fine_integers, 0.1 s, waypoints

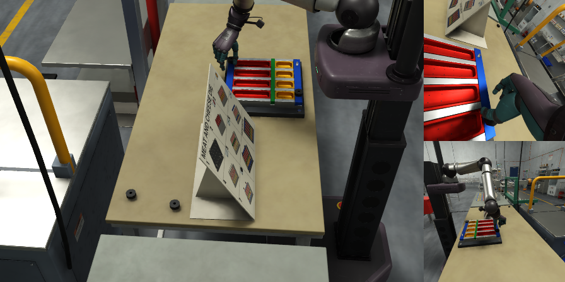R 440 -317 920, -1 0 -100, 60 80 -1, 26, tips 26 18 125, 15 73 125, 6 44 74, -10 40 66, -21 39 59. Base. Camera 324 1269 2058, 9 -71 -70, -100 -9 -3
43989,-31715,92026,-9853,-29772,89,2552,2598,1773,12482,1521,7298,12542,644,4352,7398,-1001,4037,6594,-2112,3874,5934,0,0,0

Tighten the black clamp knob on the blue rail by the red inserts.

45813,-32755,92092,-9811,-30111,-250,1363,1450,2931,12320,1519,7270,12543,642,4361,7418,-1005,4043,6613,-2104,3940,5778,3,26,14
